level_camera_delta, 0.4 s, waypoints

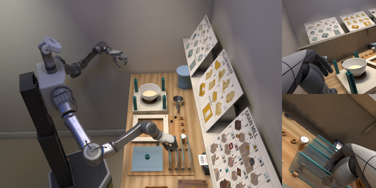R 96 1313 1077, 5 100 0, 100 -5 -3, 12, tips 16 37 134, 25 65 135, 7 65 135, -11 44 71. L -231 1196 1879, 37 83 -42, -89 44 9, 40, tips 14 -23 134, 26 -79 135, 7 -79 135, -11 -43 71. Base. Camera 1432, -4 63 78, 100 6 0

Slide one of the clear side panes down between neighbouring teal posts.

R500500500500500500488t501507500i500492500m500492500r500499499 L500500500500500500501t500499500m500500500r500500500
